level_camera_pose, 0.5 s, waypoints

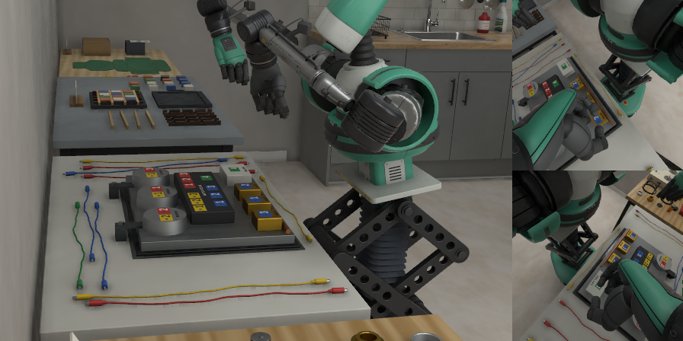R -31 384 2126, 12 90 42, 42 33 -84, 9, tips 18 30 106, 18 64 108, 6 43 74, -10 40 66, -22 39 60. L 80 384 1677, 32 89 -32, 2 -35 -94, 9, tips 17 -30 106, 18 -64 108, 6 -43 74, -10 -40 66, -22 -39 60. Base. Camera 680, 1 29 96, 100 -4 0
R492596781512590542542533416009t500500500i500500500m500500500r500500500l500500500 L520596669532589468502465406009t500500500i500500500m500500500r500500500l500500500 B500500500

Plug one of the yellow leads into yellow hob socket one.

R508626785496588547590524463010 L533626677519587455437476426009r500499500
